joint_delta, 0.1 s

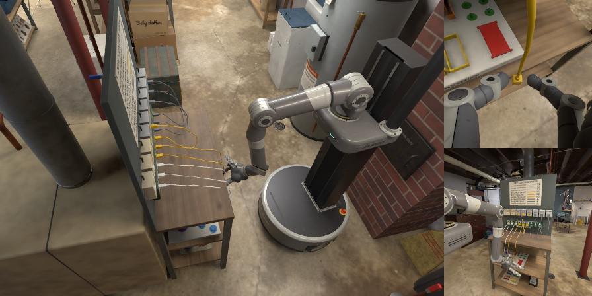R joints 9 96 1 96 44 -67 110, 554 -170 537, 57 -45 -69, -58 -81 5, 27, tips 0 -26 176, 30 125 157, 0 24 178, -30 124 157. Torso joints 815. Base. Camera 893 680 1919, -23 -59 -77, -95 32 3

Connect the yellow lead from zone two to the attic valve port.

R500500500500499500500494t500504500i500501500m500497500r500500500 B500500500
